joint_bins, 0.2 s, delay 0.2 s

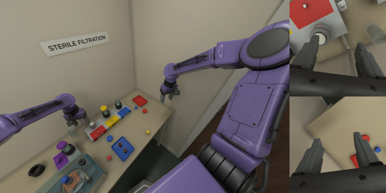R joints 163 29 -10 109 -14 -61 22, 451 -400 231, 0 1 -100, 8 100 1, 56. L joints 111 9 35 62 -22 -72 32, 630 146 127, 2 0 -100, 29 96 1, 65. Torso joints 826. Base. Camera 122 -42 696, 63 -36 -69, -50 -87 0

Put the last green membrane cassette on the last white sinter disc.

129 128 128 129 128 128 128 152 130 145 117 137 119 144 117 175 128 128 128 128
